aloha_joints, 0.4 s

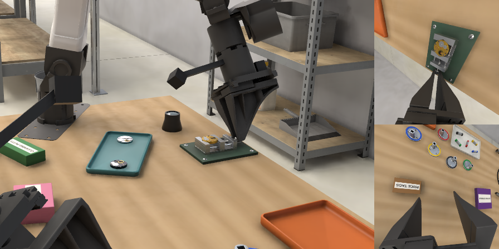R joints -30 -32 143 42 63 92, 313 -312 113, 58 18 -79, 76 -47 44, 75. L joints -8 8 127 22 65 36, 395 254 21, 41 -36 -83, -51 67 -54, 9. Camera 450 -722 397, -14 93 -35, 99 16 4
[-0.147, 0.139, 2.221, 0.379, 1.136, 0.629, 0.12, -0.524, -0.564, 2.504, 0.726, 1.105, 1.604, 1.00]

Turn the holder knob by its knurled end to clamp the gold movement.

[-0.280, 0.158, 2.410, 0.027, 0.813, 0.649, 0.32, -0.524, -0.564, 2.504, 0.726, 1.105, 1.604, 1.00]
